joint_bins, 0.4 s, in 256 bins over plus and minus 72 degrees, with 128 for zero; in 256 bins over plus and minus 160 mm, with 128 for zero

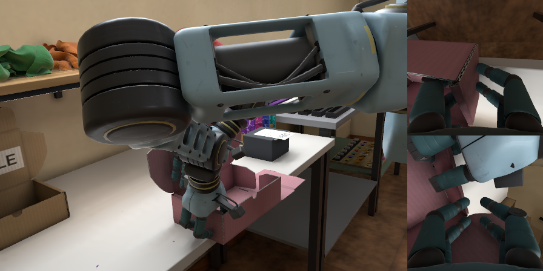R joints 85 17 -106 95 63 -30 20, 487 135 108, 30 64 -70, 16 69 70, 15, tips 18 -16 131, 19 16 131, -19 16 131, -19 -16 131. L joints 94 54 -125 120 62 -42 -18, 428 149 25, 26 -27 -93, 12 96 -25, 3, tips 18 7 127, 19 -12 127, -19 -12 128, -19 7 128. Torso joints 697. Base. Camera 8 653 428, 60 -74 -30, -79 -62 -5

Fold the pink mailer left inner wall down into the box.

125 126 125 124 124 132 129 36 128 128 128 128 128 128 128 128 128 128 128 128 128 128 128 128 129 128 127 0 128 137 132 128 112 141 128 111 140 128 145 141 127 128 128 128
